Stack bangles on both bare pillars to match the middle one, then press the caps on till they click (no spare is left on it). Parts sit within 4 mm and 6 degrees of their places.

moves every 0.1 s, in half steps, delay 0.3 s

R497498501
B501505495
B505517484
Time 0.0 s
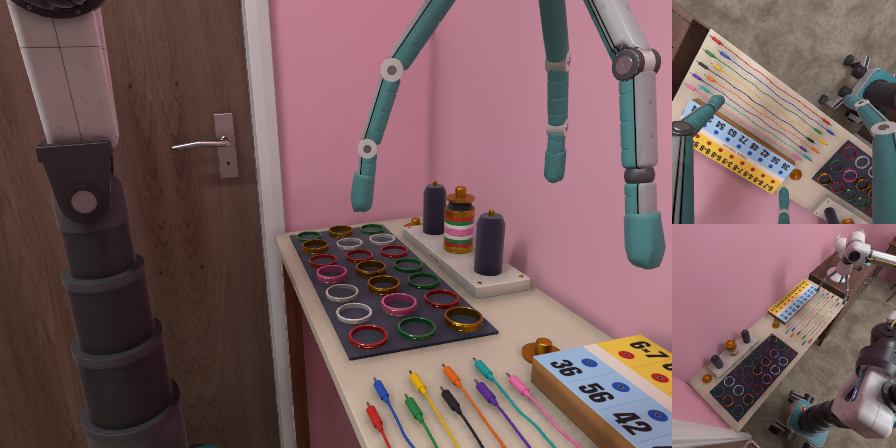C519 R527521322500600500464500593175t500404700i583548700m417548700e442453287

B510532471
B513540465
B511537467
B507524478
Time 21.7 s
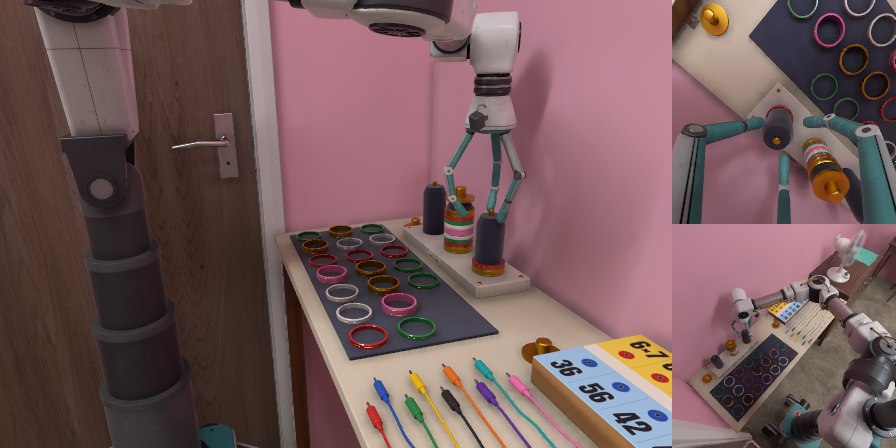C519 R562565456501600500453500588061t500463699i532518699m468518699e515479377

R411602499500512500500
R434596499500510500500
R458582499500510500500
R478554501500508500500
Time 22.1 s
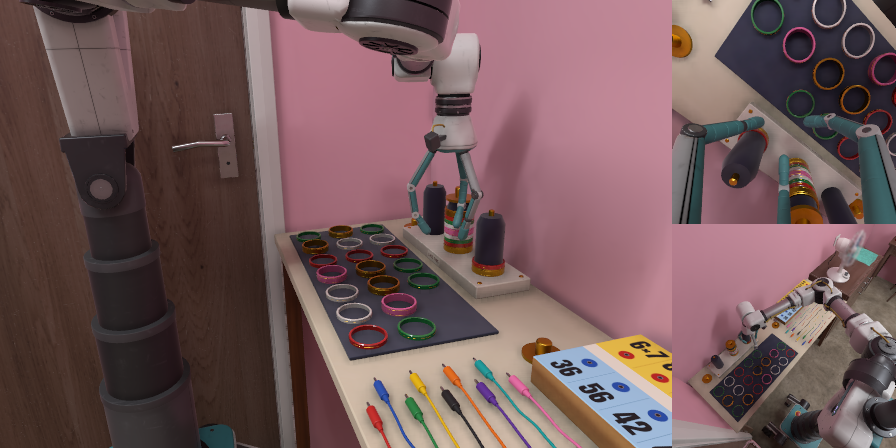C519 R545575455500600500458500591062t500463699i533519699m468519699e513484371

hold
hold
hold
hold
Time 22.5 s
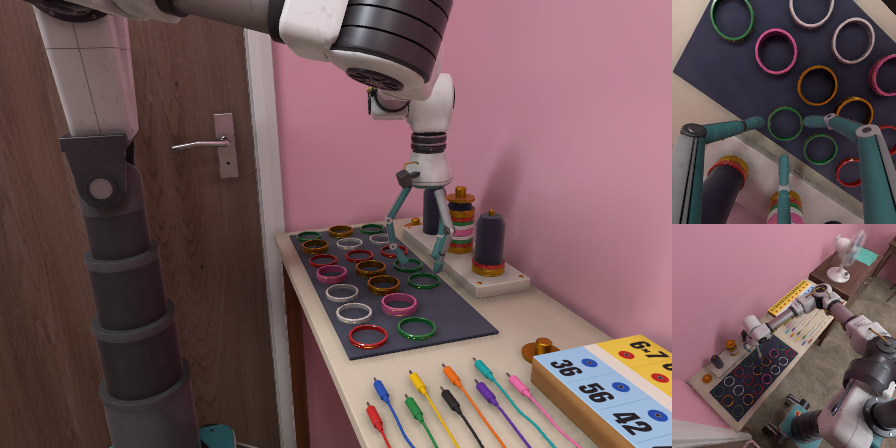C519 R537589455500600499463500593062t500463699i533519699m468519699e511492371

hold
R497512501
R497526501
R497536501
R497534501
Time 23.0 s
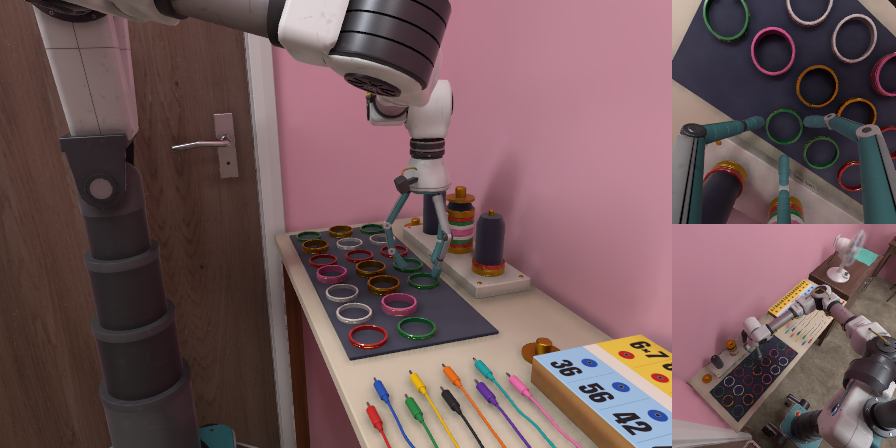C519 R537591455500600500464500593062t500463699i533519699m468519699e511493371

R497524501
hold
hold
Rt500502500i498499500m502499500
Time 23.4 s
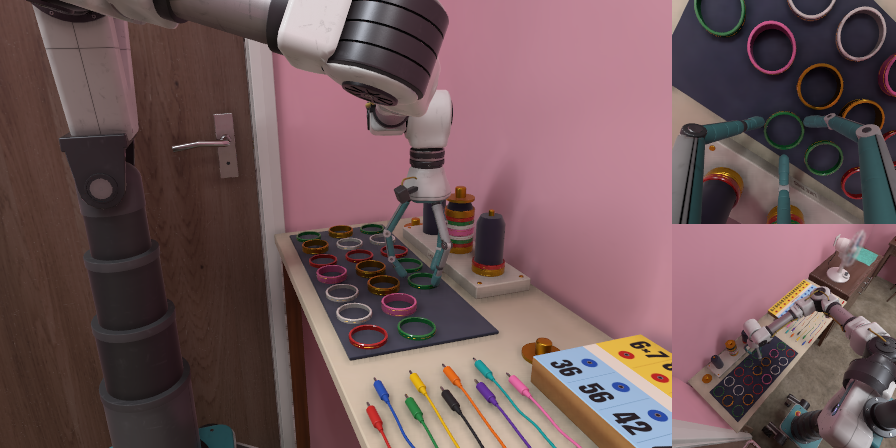C519 R537596455500600500464500593062t500463699i533519699m468519699e510495372

R498500499t500504500i496498500m504498500
hold
Rt500504500i496498500m504498500
Rt500499500i496498500m504498500
Rt500501500i497498500m503498500
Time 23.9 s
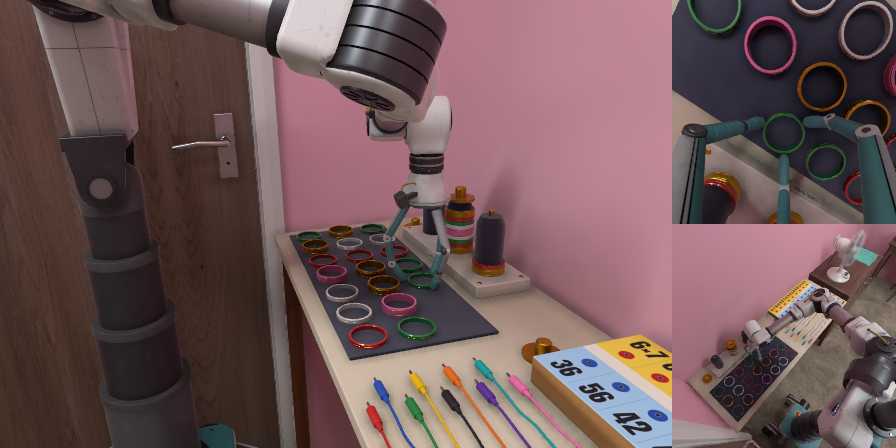C519 R537597455500600500464500593059t500465699i531518699m469518699e510496372

Rt500506499i491495498m509495498
Rt500512498i485492497m514492497
Rt500513497i484491496m516491496
hold
Rt500511498
Rt500510498
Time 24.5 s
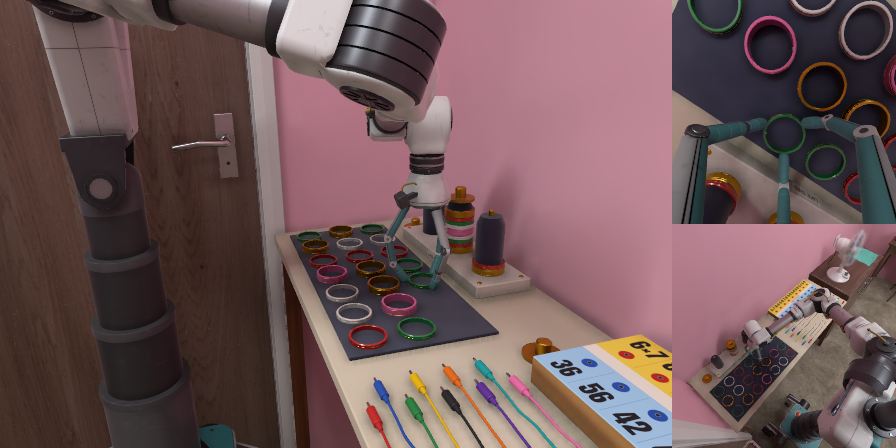C519 R537597455500600500464500593054t500467699i529517699m471517699e510496372

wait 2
R499472502500498500500
R499442502500494500500
R508404503500492500500
R514382503500490500500e513436488
R528370504500490500500
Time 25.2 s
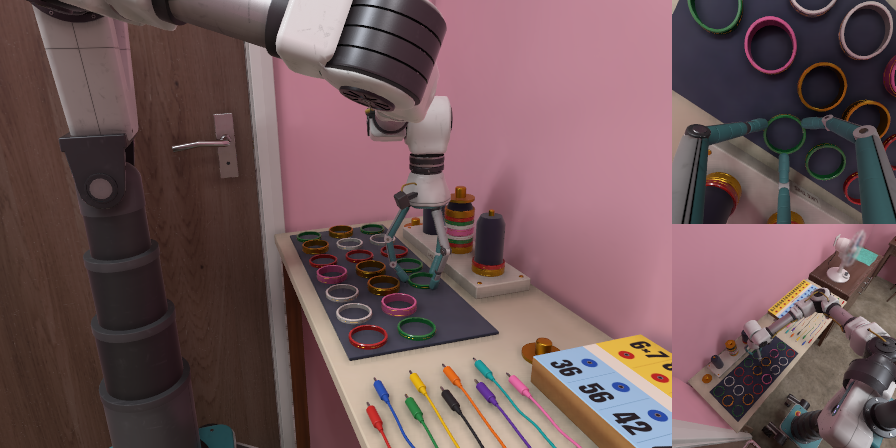C519 R537596455500600500464500593053t500468699i529517699m471517699e510495371

R545370504500490500500
R566380505499490502500
R586394504499490502500
R604414506497490501500
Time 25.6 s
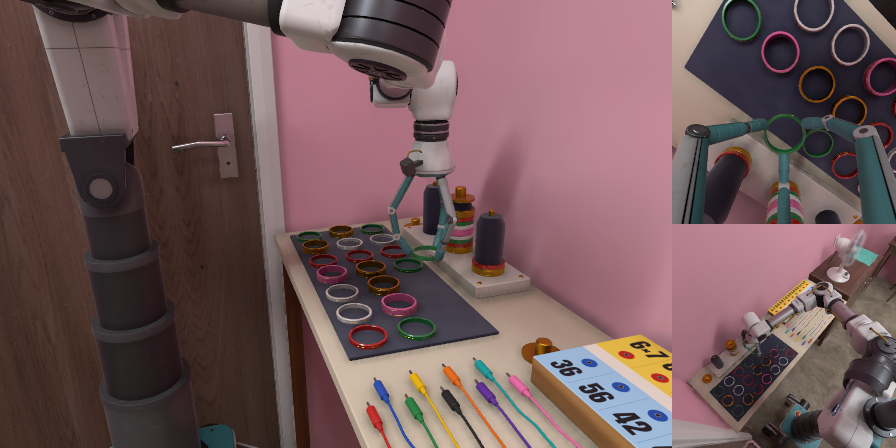C519 R539581455500600500460500591053t500468699i529517699m471517699e512488370

R613434505498490499500
R600464506498492499500e512480549
R577490505501492498500e509492539
R545502504501494498500
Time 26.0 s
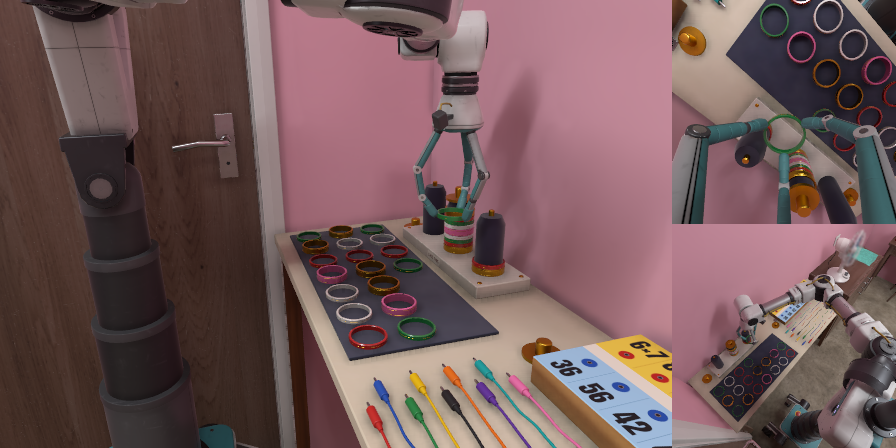C519 R552564455499600500455500589053t500468699i529517699m471517699e514479373

R521504501
hold
hold
hold
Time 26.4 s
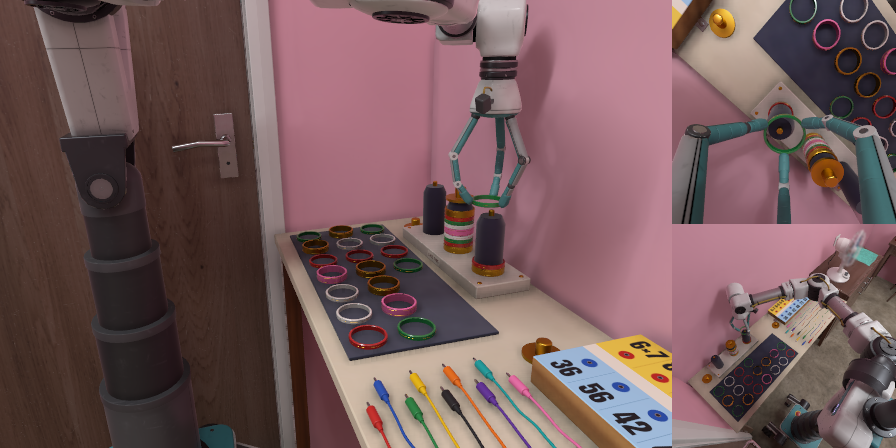C519 R566560456499600500451500587053t500468699i529517699m471517699e516476380

R497498501
R497510501
R498530499
R498552499
R498570499
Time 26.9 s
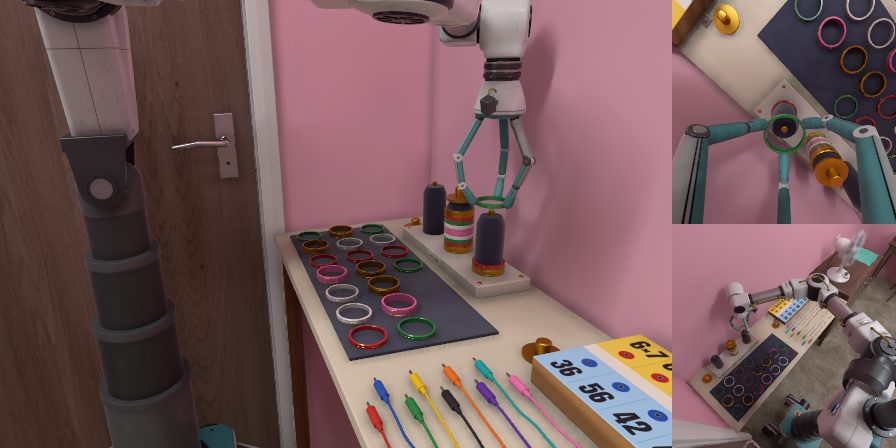C519 R567560456500600500450500587053t500468699i529517699m471517699e516476380

R497582501
R496594501
R497594501e494546517
R498586499e494540517
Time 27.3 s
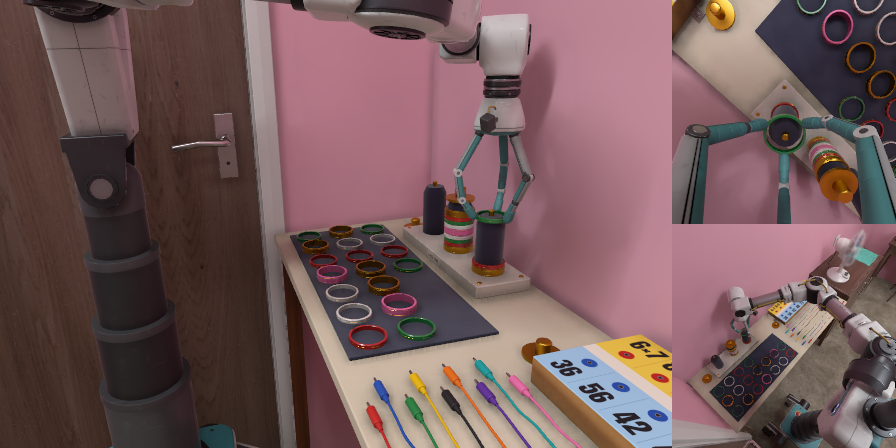C519 R567569456500600500450500587053t500468699i529517699m471517699e516480381

R497564501t500505499i492495498m508496498
Rt500499500i499500500m500500501
Ri501500500m499500500
R497502501t500499500i501501500m499501500
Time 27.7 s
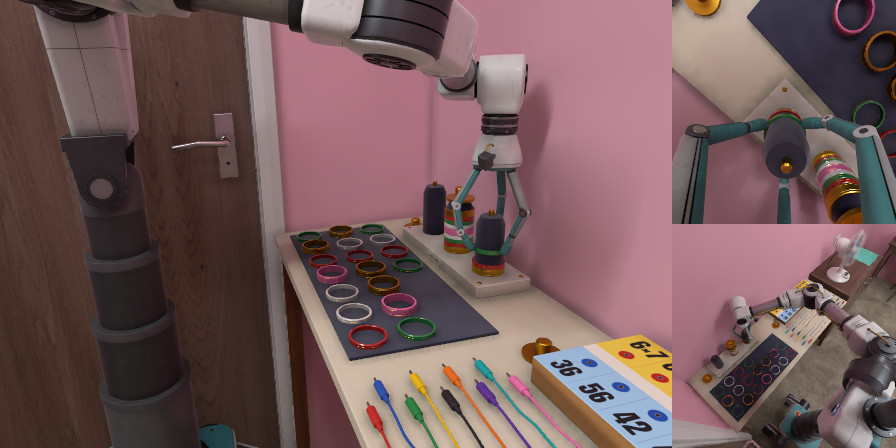C519 R567584456499600500450500587053t500468699i529517699m471517699e515487383

Rt500498500i502501500m499501499
Rt500497500i502501500m498501500
Rt500497500i503501500m497501500
Rt500497500m498501500
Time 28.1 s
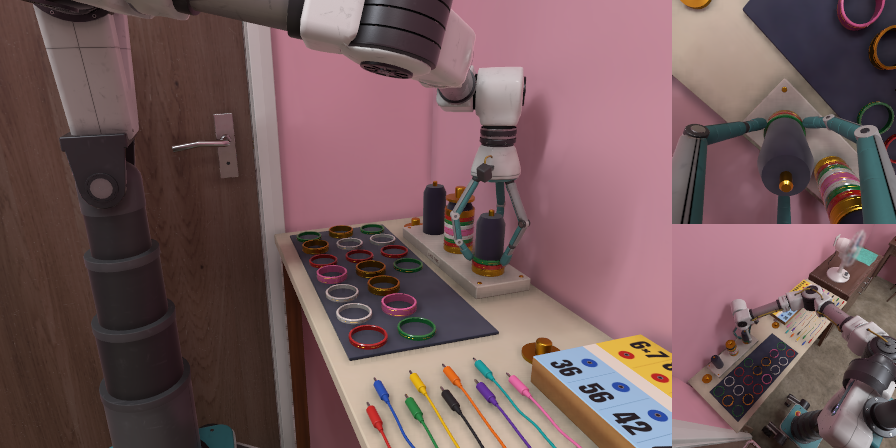C519 R567587456500600500450500587057t500466699i531518699m469518699e514489384

hold
Rt500498501m499501500
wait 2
R497466501
R497434501
R497392501
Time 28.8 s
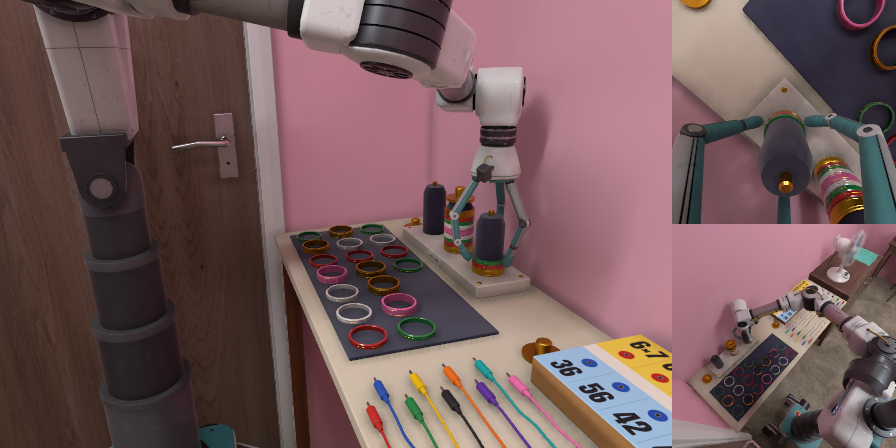C519 R567587456500600500450500587065t500461700i534519699m466520699e514489384

R491372501500498500500t500502500i499500500m501499500
R463378495t500505499i495497499m505497499e504440461
R427404490t500501500i499500500m501499500e496452445
R391454484499498502500e489474432
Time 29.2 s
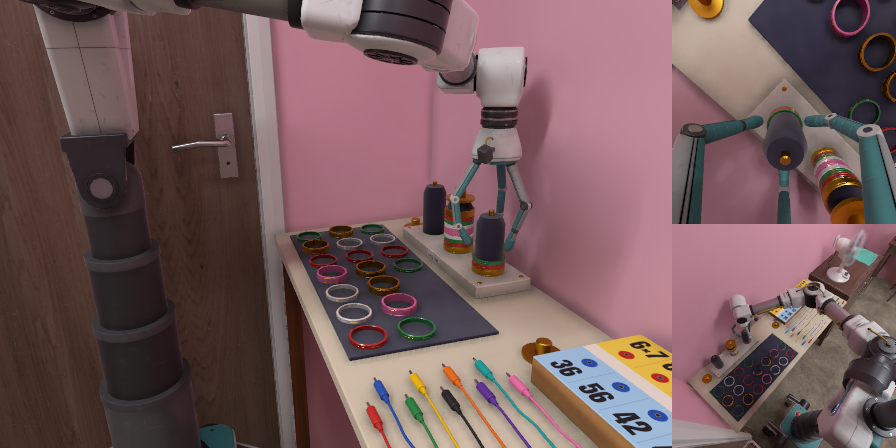C519 R567577456500600500450500587065t500461700i534519699m466520699e515486382

R369500480499498502500i502501501
R359534478499496502500
R356550480
R356556480
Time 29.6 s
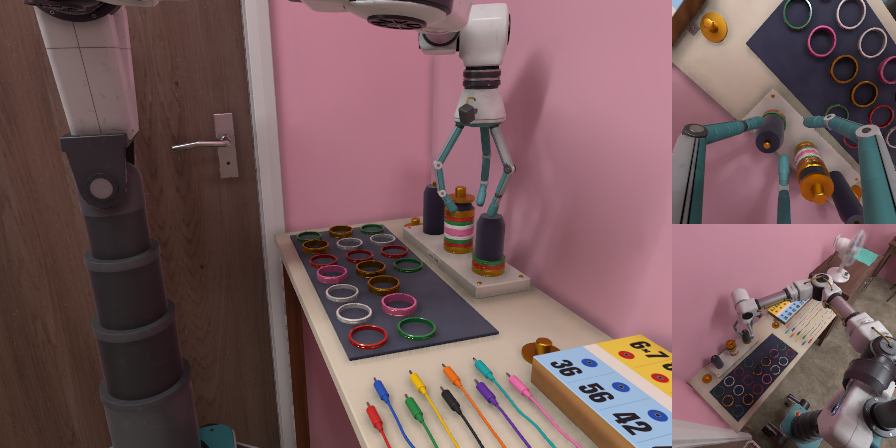C519 R556563454500600500449500586062t500463700i532519699m468518699e515478374

R356558480499498502500e477536453
R356558482e477536458
R356558482500498500500e477538464
R356562480500498500500e477544470
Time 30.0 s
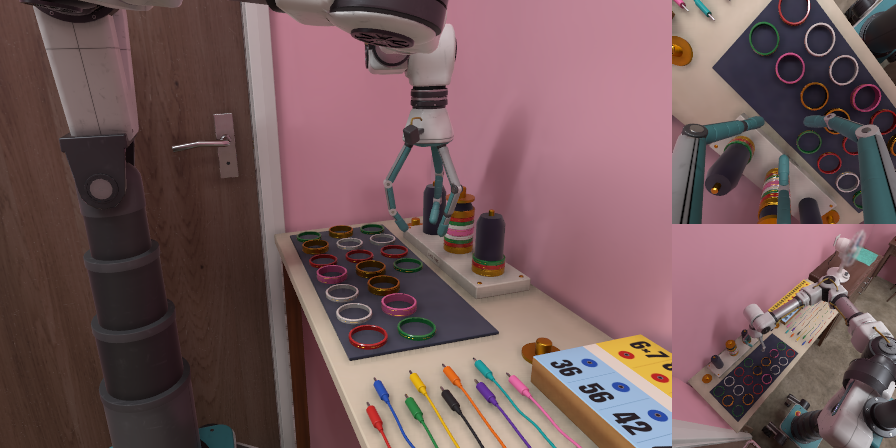C519 R531572450500600500448500585062t500463700i533519700m468518699e510483363

R364564481
R388566485499496502500
R421562490
R453544496
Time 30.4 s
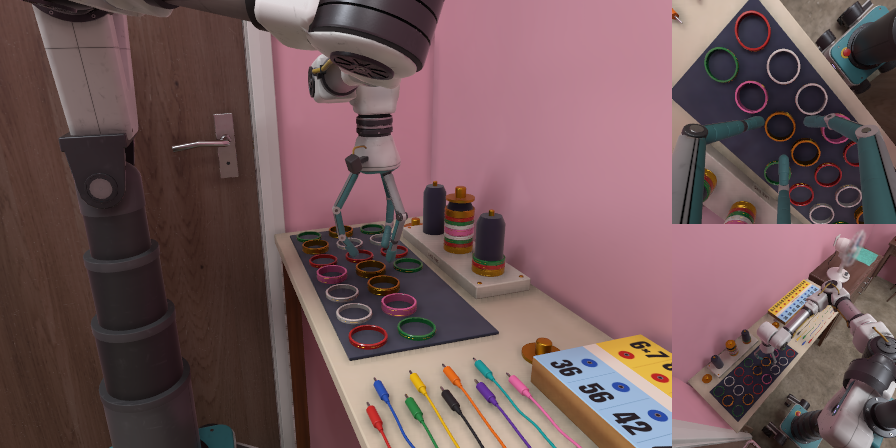C519 R511581447501600500447501585062t500463700i533519700m468518699e508488359

hold
hold
hold
hold
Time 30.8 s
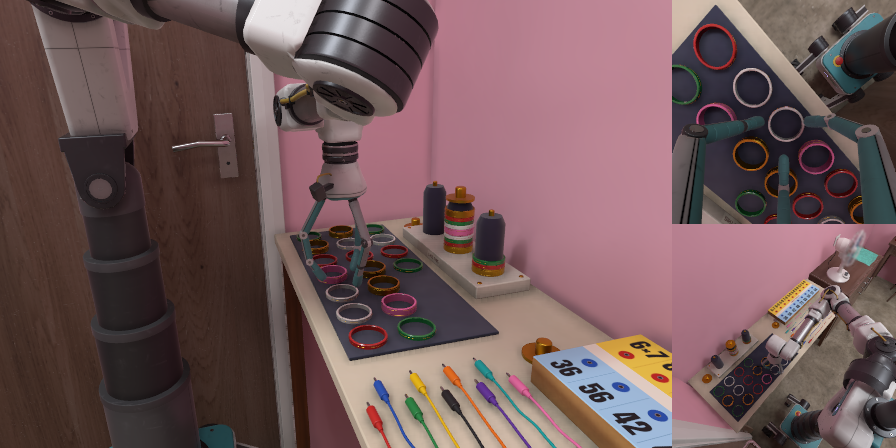C519 R499590445500600499446500584062t500463700i533519700m468518699e505495358

hold
hold
hold
R500498500
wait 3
R497514501
R497528501
R496538501
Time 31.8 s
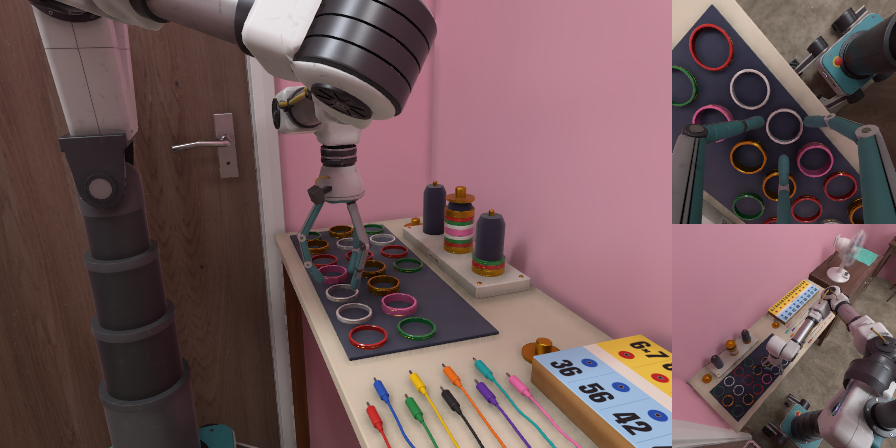C519 R499591445500600499445500584062t500463700i533519700m468518699e505496357

R497536501
R497524501
hold
hold
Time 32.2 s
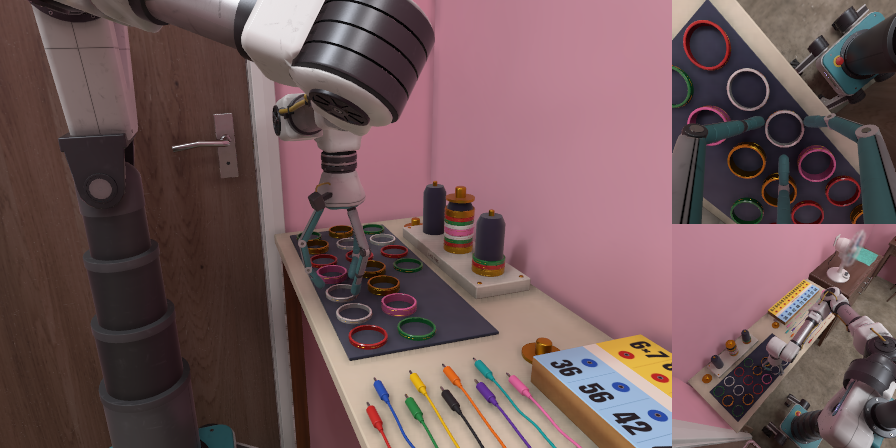C519 R499594445500600499446500584062t500463700i533519700m468518699e504498358

R497500501t500503500i497498500m502499500
Rt500505500i495497500m504498500
Rt500505500
Rt500504500i495498500m504498500
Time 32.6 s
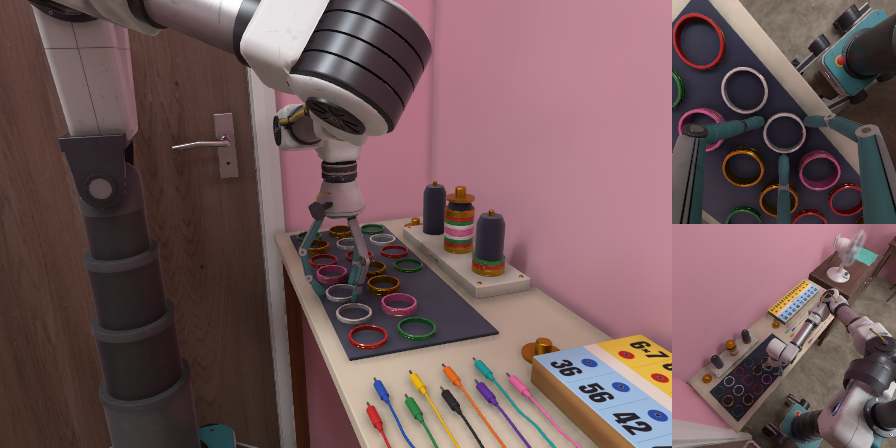C519 R499597445500600499445500584062t500463700i533519700m468518699e504500358

Rt500501500i499500500m501500500
Rt500505499i493496499m507497499
R499500502501500498500t500510497i486492496m513493497
Rt500513497i482490495m516490496
R497500501
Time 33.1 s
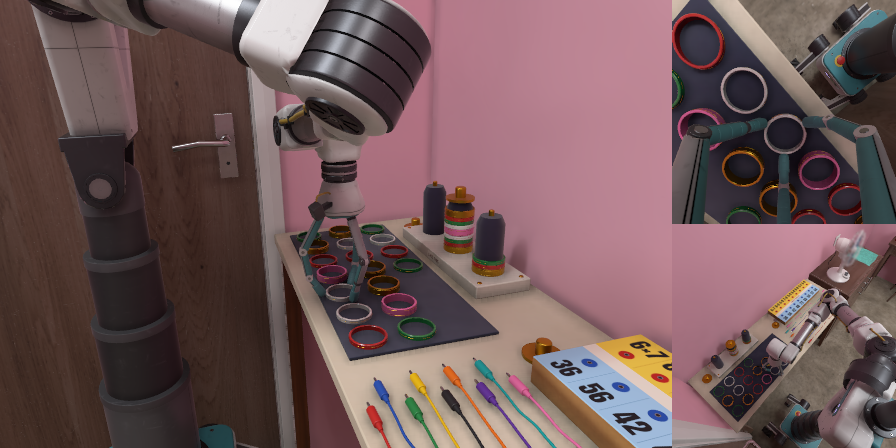C519 R499597445499600500445500584056t500467700i531518700m470517699e504500358

hold
Ri484491496
hold
hold
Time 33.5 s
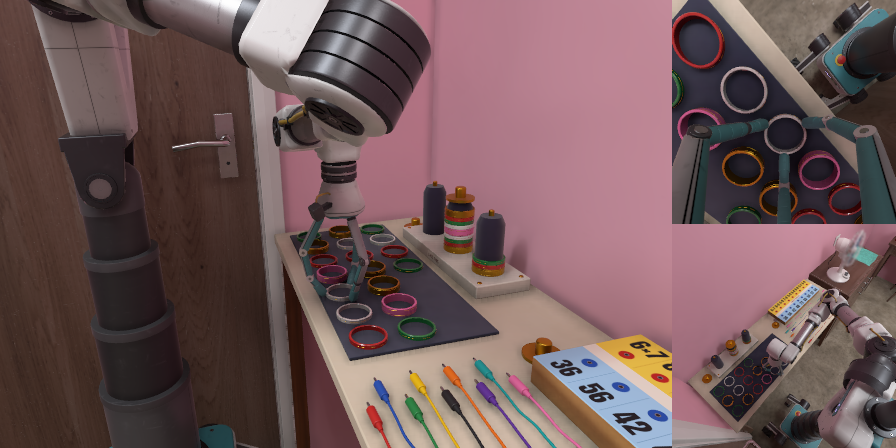C519 R499597445500600500445500584053t500469699i530517699m471517699e504500358

R506472502
R518444504500502500500
R547418511
R576410515
R602414518500502500500e523436508
R618422520
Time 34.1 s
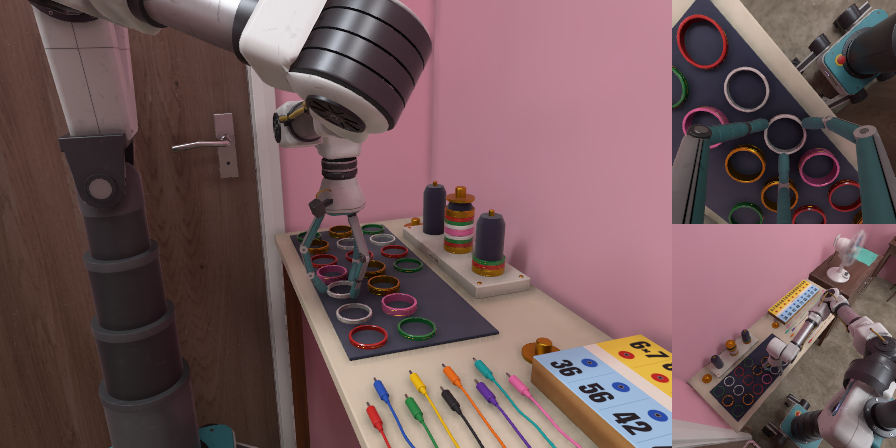C519 R500594445500600500446500584053t500469699i529517699m471516699e504498358

R624428522500504500500
R628432523
R628432523
R630434522498502499500
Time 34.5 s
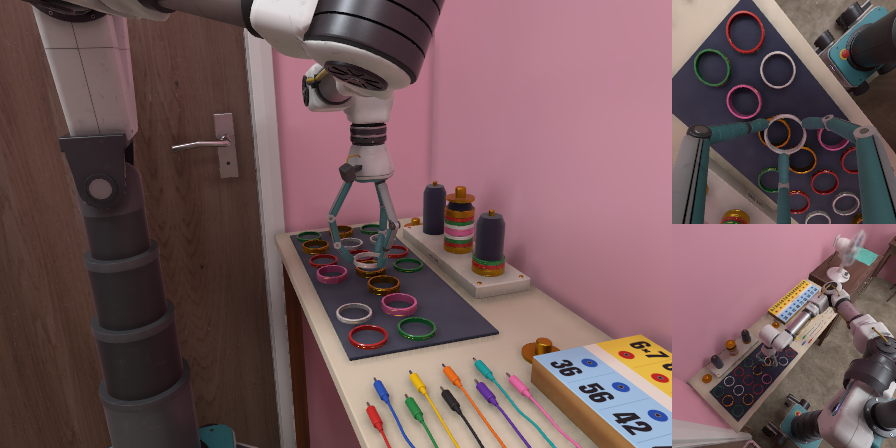C519 R514581448500600500446500584053t500469699i529517699m471516699e507489359

R630432522i484490496m516492496e522460546
R630434524e521462552
R630436524501502498500e521464559
R627444520501504498500
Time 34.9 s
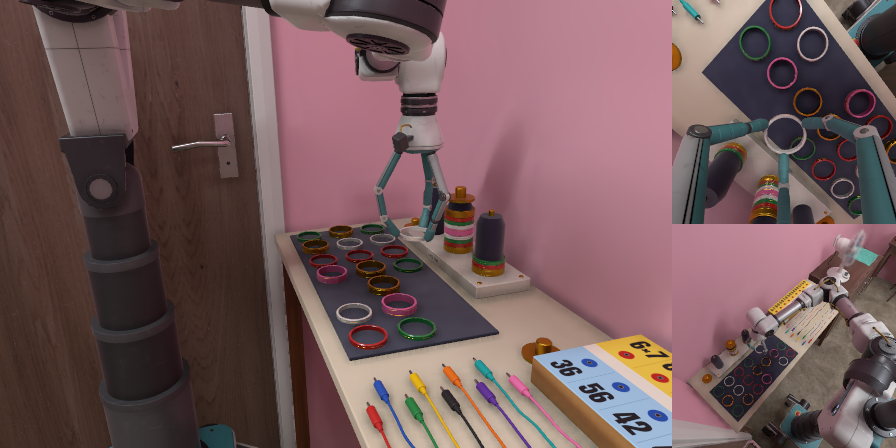C519 R535571451500600500448500585053t500469699i529517699m471516699e511482364

R608466518
R584488514
R548502509
hold
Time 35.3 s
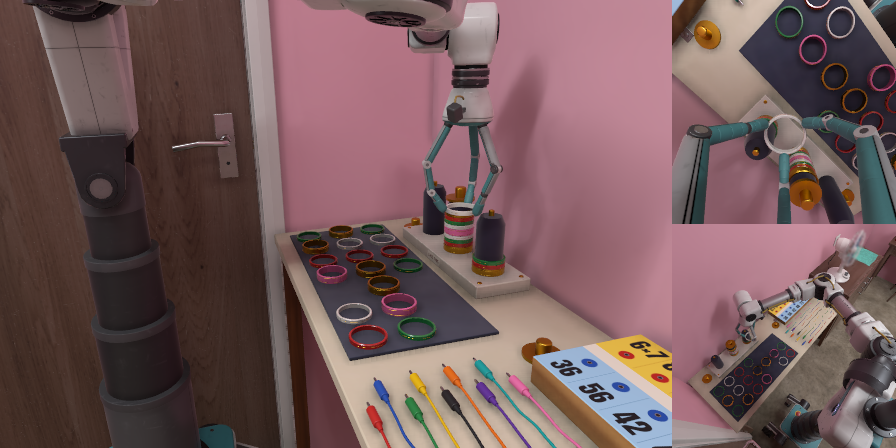C519 R556561454499600500449500586053t500469699i529517699m471517699e514477373

hold
R499498502
hold
hold
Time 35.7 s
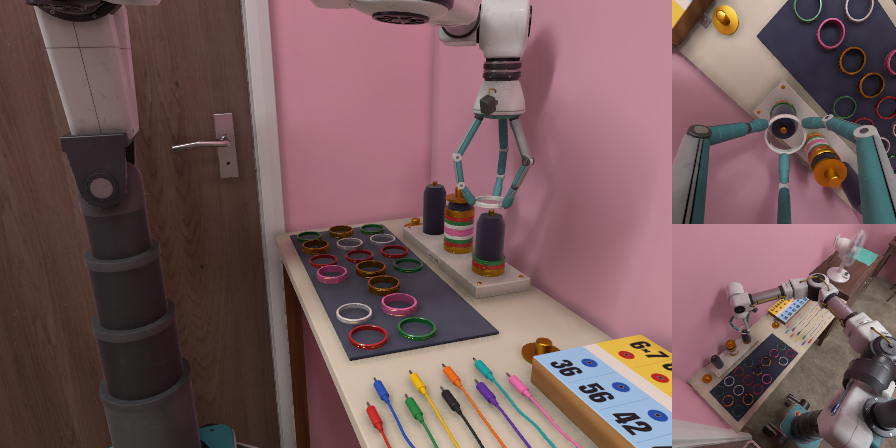C519 R567560456499600500450500586053t500469699i529517699m471517699e516476380

R498518499
R499538497
R499558497
R498570499
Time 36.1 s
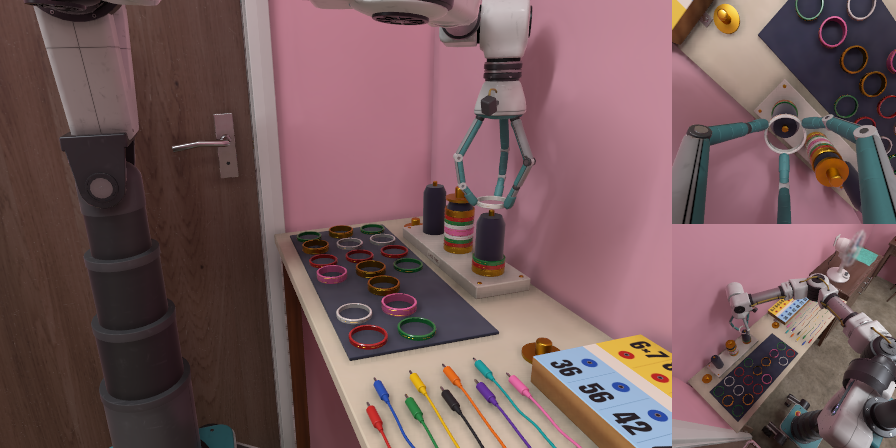C519 R567560456500600500450500586053t500469699i529517699m471517699e516477380

R497582501e497538514
R496590501
R497584501
R498570499t500508498i488493497m512493497
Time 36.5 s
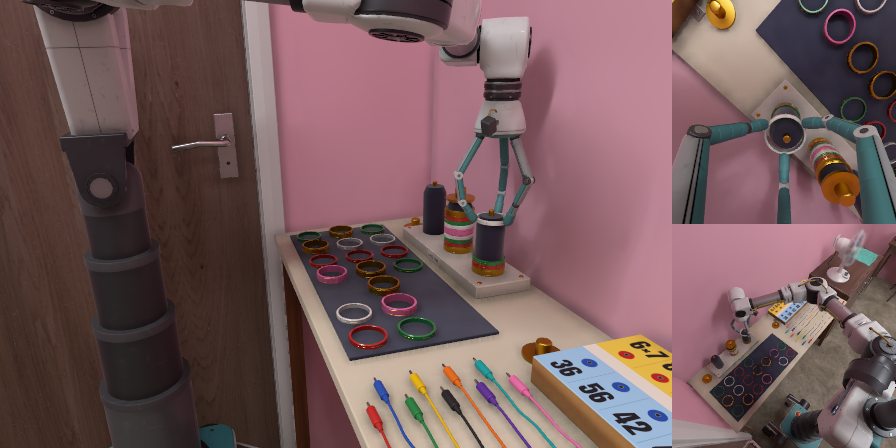C519 R567570455500600500450500586052t500469699i530517699m472517699e516481381

R497544501t500503499i496498499m504498499
R497522501t500499500i501500500m499500500
Rt500499500i501500500m499501500
Rt500498500i501501500m499501500
